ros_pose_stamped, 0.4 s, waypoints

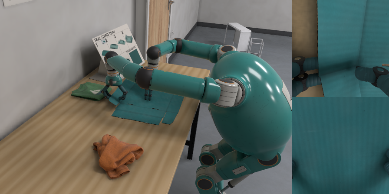R 479 -56 816, 0 0 -100, 1 100 0, 126, tips 0 -76 145, 12 74 146, -12 74 146. L 638 97 817, -6 0 -100, -100 -1 6, 38, tips 0 27 129, 12 -29 131, -12 -27 131. Base. Camera 134 1285 1548, 24 -84 -48, -96 -29 3
right_pose: {position: {x: 0.4786, y: -0.0560, z: 0.8159}, orientation: {x: -0.003, y: -1.000, z: -0.001, w: 0.001}}
right_gripper: {position: 0.1261}
right_thumb: {thumb_x: 0.0000, thumb_y: -0.0758, thumb_z: 0.1452}
right_index: {index_x: 0.0115, index_y: 0.0744, index_z: 0.1463}
right_middle: {middle_x: -0.0115, middle_y: 0.0743, middle_z: 0.1464}
left_pose: {position: {x: 0.6382, y: 0.0973, z: 0.8167}, orientation: {x: 0.712, y: -0.701, z: -0.022, w: 0.023}}
left_gripper: {position: 0.0381}
left_thumb: {thumb_x: 0.0000, thumb_y: 0.0274, thumb_z: 0.1294}
left_index: {index_x: 0.0115, index_y: -0.0288, index_z: 0.1312}
left_middle: {middle_x: -0.0115, middle_y: -0.0269, middle_z: 0.1307}
base: {forward: 0.0000, left: 0.0000, turn_left: 0.000}

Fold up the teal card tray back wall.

right_pose: {position: {x: 0.4784, y: -0.0565, z: 0.8062}, orientation: {x: -0.003, y: -1.000, z: 0.006, w: 0.004}}
right_gripper: {position: 0.1188}
right_thumb: {thumb_x: 0.0000, thumb_y: -0.0697, thumb_z: 0.1473}
right_index: {index_x: 0.0115, index_y: 0.0704, index_z: 0.1478}
right_middle: {middle_x: -0.0115, middle_y: 0.0705, middle_z: 0.1479}
left_pose: {position: {x: 0.6307, y: 0.0983, z: 0.8241}, orientation: {x: 0.700, y: -0.714, z: -0.003, w: 0.003}}
left_gripper: {position: 0.0354}
left_thumb: {thumb_x: 0.0000, thumb_y: 0.0273, thumb_z: 0.1295}
left_index: {index_x: 0.0115, index_y: -0.0238, index_z: 0.1292}
left_middle: {middle_x: -0.0115, middle_y: -0.0268, middle_z: 0.1307}
base: {forward: 0.0001, left: -0.0002, turn_left: 0.000}
